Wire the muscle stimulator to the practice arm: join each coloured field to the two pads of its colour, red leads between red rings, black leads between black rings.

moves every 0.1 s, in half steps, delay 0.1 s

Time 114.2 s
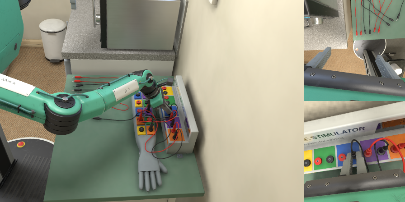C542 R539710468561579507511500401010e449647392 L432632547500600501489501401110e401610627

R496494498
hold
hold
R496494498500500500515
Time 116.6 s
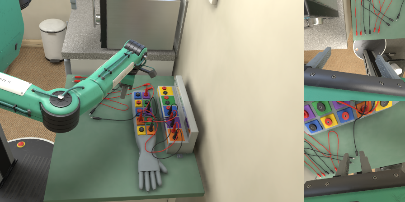C542 R485694468478598500499500400025e450639388 L432631547500600501489501401110e400610627

R428556501502504540500
R436562501502506540500
R446570502502506540500
R458574502504506538500
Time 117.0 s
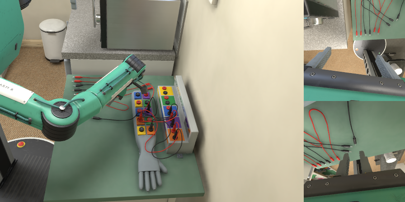C542 R472704469454589502496500400025e448650389 L432631547500600501489501401110e400610627

R472568499503504532500
R482554499503502524500
R490530500501502514500
R496510498
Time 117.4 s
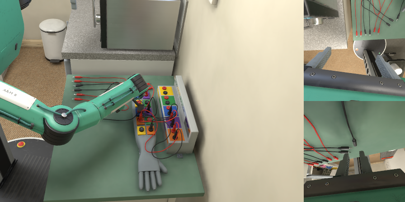C542 R466719470434575505492501400025e445662394 L432632547500600501489501401110e400610627

hold
hold
R482512499
R468526497
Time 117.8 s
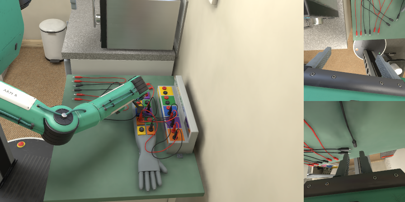C542 R466719470433574506492500400025e444663395 L432631547500600501489501401110e400610627

R462536498e489518486
R468538497
R476538497
R486534499
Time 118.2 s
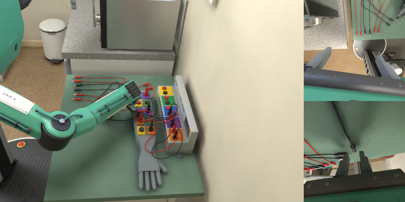C542 R459727469433574505492500400025e442666392 L432631547500600501489501401110e401610627

R494520498
hold
hold
R498498498500500498475
hold
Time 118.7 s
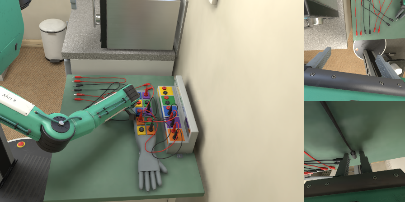C542 R458731469433574505492500400025e441669392 L432631547500600501489501401110e401610627

hold
hold
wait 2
R498470500500498490500
R500440502499498478500
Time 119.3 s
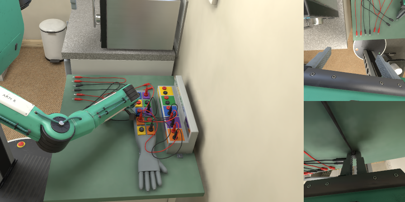C542 R458731469434575505492500400010e441669392 L432632547500600501489501401110e401610627

R510422508499496468500
R521422513499496464500e521440485
R533426519498496462500
R541432522498496460500
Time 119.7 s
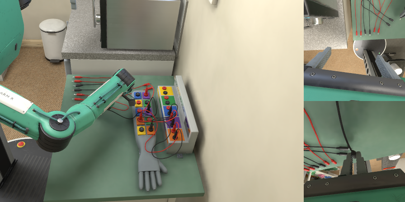C542 R459719471447585503494500400010e444660387 L432631547500600501489501401110e400610627

R545440528498496460500
R549446530498496460500
R549450530500494460500
R549450530500494460500
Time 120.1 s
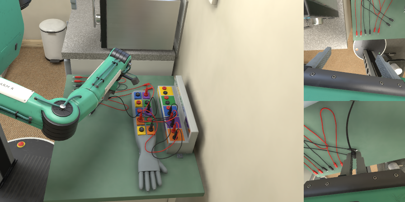C542 R470705477477597500498500400010e448648390 L432632547500600501489501401110e400610627

R549450530500496460500
R549452530500496460500
R549454530502496460500e511456524
R551458530502496460500
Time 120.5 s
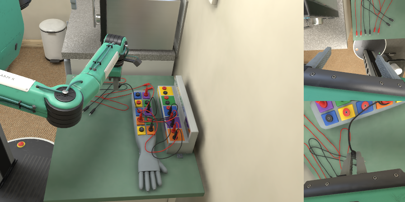C542 R481695483505600500501500400010e451639394 L432632547500600501489501401110e401610627

R551464532502496460500
R553470532502494460500
R555480532502494460500
R555494532502496460500
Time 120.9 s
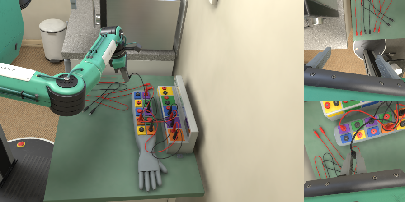C542 R492688490533594502505500400010e452632398 L432632547500600501489501401110e401610627

R547518528502496460500
R535540525504496460500e499524518
R519560515504496460500e496536512
R506568506504496462500e494546506
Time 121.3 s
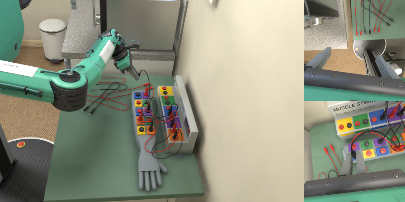C542 R503691497559581505508500400010e453634403 L432632547500600501489501401110e401610627

R496566500503496470500e492550502
R494554498501498482500e494536506
R494530498502498492500e496522504
hold
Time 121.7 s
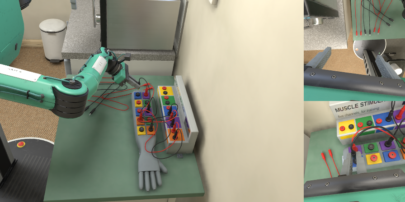C542 R504704498574566508511500401010e452642404 L432631547500600501489501401110e401610627

R498498498
hold
R498500498
R498506498498500502500
R496510498
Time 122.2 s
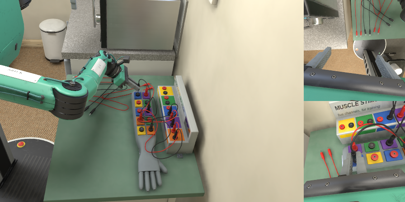C542 R503706498575566509511500401010e451644404 L432631547500600501489501401110e401610627

R496510500
R498510498
R498512498
R498512498
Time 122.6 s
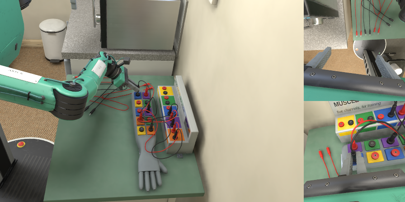C542 R503708498574566508512500401010e451645404 L432632547500600501489501401110e401610627

R498508498
hold
hold
hold
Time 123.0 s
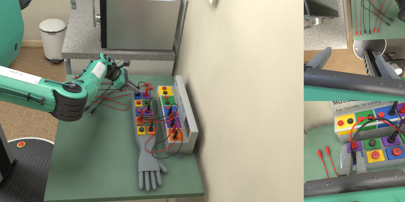C542 R503710498575566508511500401010e451646404 L432631547500600501489501401110e401610627

R498510498
R498520498
R496524498
R496528498e498508510
R496524498e498506508
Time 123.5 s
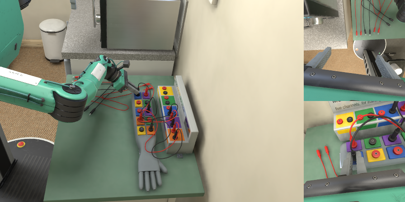C542 R503712498575565508511500401010e450648405 L432631547500600501489501401110e401610627

R498522498
R498510498498500506500
R498498498
R498496498
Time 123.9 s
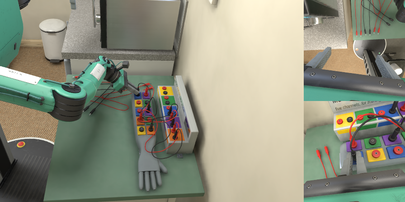C542 R503712498576564508511499401010e450648405 L432631547500600501489501401110e400610627

hold
hold
hold
R496494498500500500515
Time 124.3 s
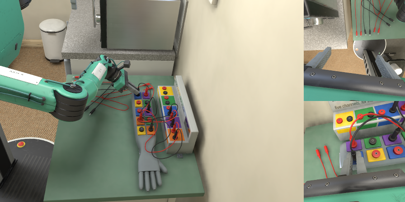C542 R503712498574566508511499401010e450647405 L432631547500600501489501401110e401610627

hold
hold
R498498496
R496496496
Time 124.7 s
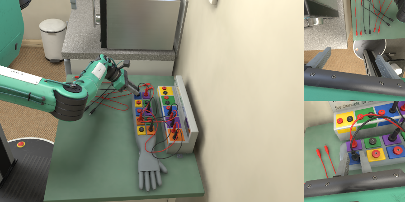C542 R503712498574566508511499401025e451647405 L432631547500600501489501401110e401610627

R484478497500502502500
R470456497500502508500
R460444498499504518500e508464496
R456444498497508530500e508460502
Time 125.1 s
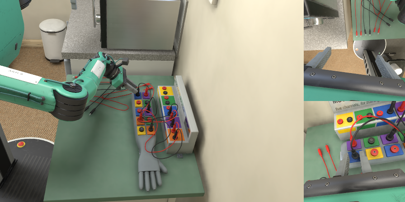C542 R501709498574567507511499401025e451645404 L432632547500600501489501401110e401610627

R452448502497510536500e506468510
R446456508498510538500e505476514
R443464514499510536500
R439472519499510536500
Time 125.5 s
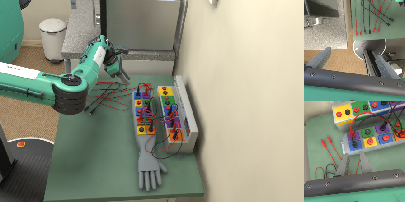C542 R491697498555583502504499400025e452638405 L432632547500600501489501401110e401610627

R439484523500508538500
R437494527500508538500
R439504531501510536500
R441510532501510536500
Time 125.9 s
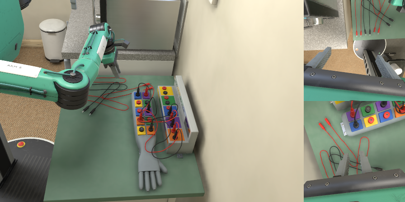C542 R478694503531595499498499400025e452639411 L432631547500600501489501401110e401610627

R443514532504510538500
R441516534504510538500e492528538
R441516534503510536500
R443516534503508536500
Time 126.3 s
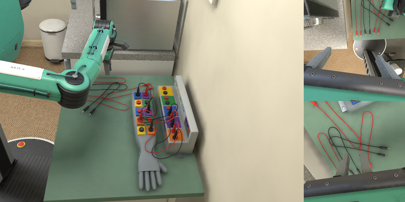C542 R466696511504600499490500400025e451645418 L432632547500600501489501401110e401610627

R443516534505508536500
R443516532507510536500
R443518532507510536500
R443520532507510536500
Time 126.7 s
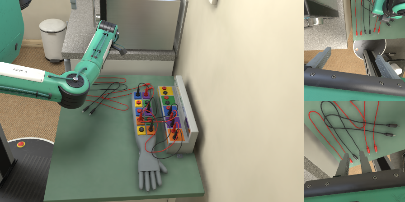C542 R455700518478598503484500401025e448653425 L432631547500600501489501401110e401610627

R443522534507510536500
R445524532509510536500
R449532530509510536500
R451538526509508536500
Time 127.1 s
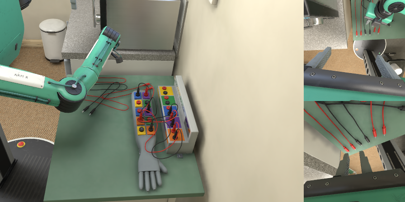C542 R443705525454588511477500403025e443663430 L432631547500600501489501401110e401610627

R457546522511508536500
R465552517511510534500
R476548509509508530500e470540509
R486538505509506522500
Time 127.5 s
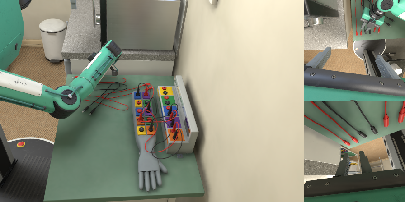C542 R435715531434573520470500405025e436676432 L432631547500600501489501401110e401610627

R494522500504504512500
hold
hold
R482510501
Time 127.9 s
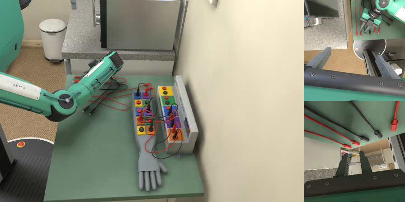C542 R433720531427564525467500405025e433680433 L432632547500600501489501401110e401610627

R464522503
R456532506500498500500
R462534506
R472536503
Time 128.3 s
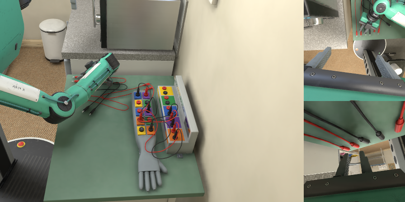C542 R427724532428564524468500405025e430683433 L432631547500600501489501401110e401610627

R484532501
R492520498
hold
hold
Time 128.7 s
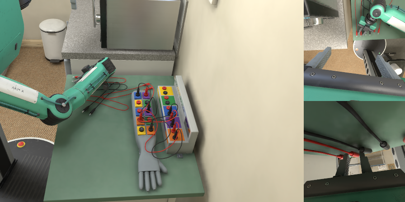C542 R424731533427564524468500405025e428686434 L432631547500600501489501401110e401610627

hold
R498500500500500500475
hold
hold
R498500500502500498500
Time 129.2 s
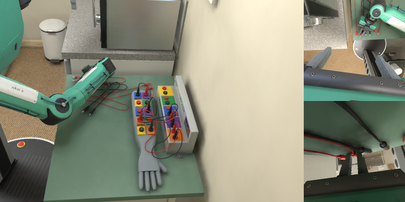C542 R424731533427564524468499405011e428686434 L432631547500600501489501401110e401610627

hold
hold
R500466498498498492500
R508434496495496484500
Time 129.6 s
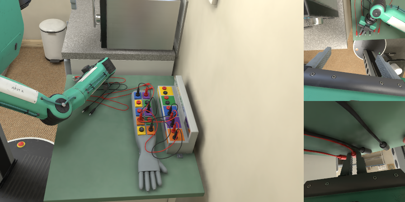C542 R424731533427564524469500405010e428686434 L432631547500600501489501401110e401610627

R527414485493494476500e546444490
R549418474493492474500e552432488
R571428463493492470500
R582442457491492470500
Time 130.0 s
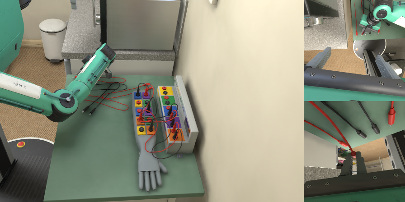C542 R429716530437575518472501404010e436676431 L432632547500600501489501401110e401610627

R588450454491490468500
R592452454493490466500
R592454454493492466500
R592454452495492466500
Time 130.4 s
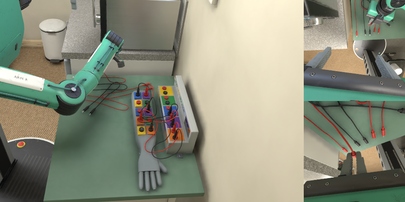C542 R446706523452587511478500402010e444662427 L432631547500600501489501401110e401610627

R592454452495490466500e527430479
R594454452495490466500
R594454452495490466500
R594458450495492464500
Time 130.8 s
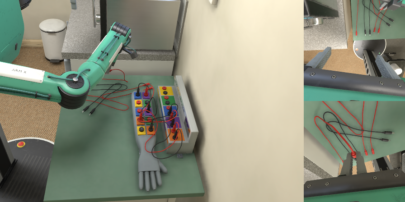C542 R468696512477597504486501401010e449649422 L432631547500600501489501401110e401610627

R596462448497492464500
R598466448497490464500
R600474446497490464500e509460470
R600482446499492464500
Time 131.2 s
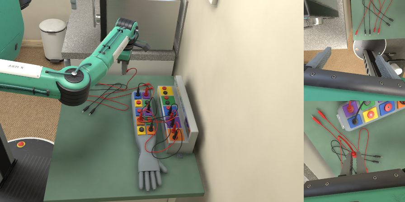C542 R489688502501600500492500400010e452639415 L432632547500600501489501401110e401610627

R602490446498492462500
R600494446500490462500
R600494446501490464500e501492466
R600496444501490464500e499494464
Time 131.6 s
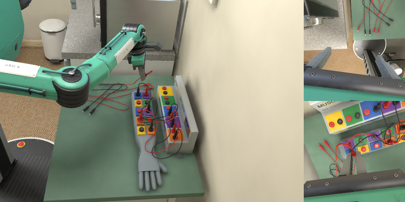C542 R511686491527596500499500400010e453635407 L432631547500600501489501401110e401610627

R600502446501490464500e497500466
R592516448503492464500
R572544457503492466500
R547570470503492468500
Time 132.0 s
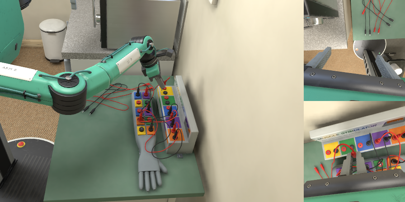C542 R532687479550586503506500400010e452635400 L432632547500600501489501401110e401610627

R521574485503494476500
R504562496503496486500
R496534500e496520502
hold
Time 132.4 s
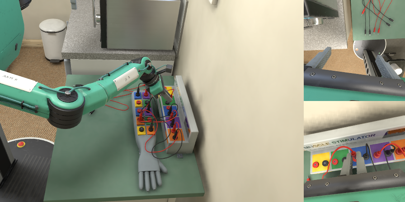C542 R539701476564576507511500401010e450645396 L432631547500600501489501401110e400610627

hold
R496500498
hold
hold
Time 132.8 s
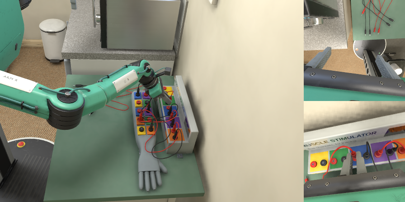C542 R538703476564576507511500401010e450645396 L432631547500600501489501401110e401610627

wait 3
R496508500498500498500
R496516502496500498500
R496516502
R498510500
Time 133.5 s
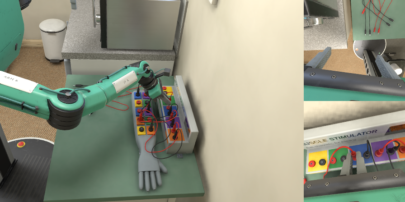C542 R538705476565576506511499401010e450646397 L432631547500600501489501401110e401610627

R498510498
R498512498
R498508498
hold
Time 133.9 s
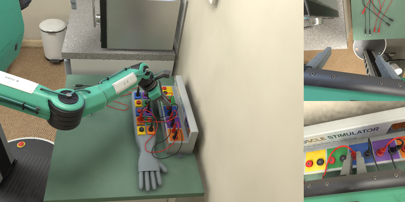C542 R538707476565576506511498401010e450648397 L432631547500600501489501401110e401610627

hold
R498514498
R498522498
R498528498
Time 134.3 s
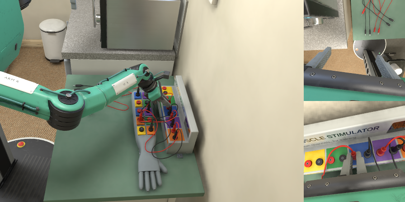C542 R538709476565575506511498401010e450648398 L432631547500600501489501401110e401610627

R496532498
R498530498
hold
R498510498e502496508
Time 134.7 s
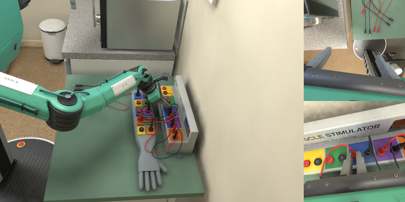C542 R538710476567574506511498401010e449650398 L432631547500600501489501401110e401610627

R498498498
R498496498
hold
hold
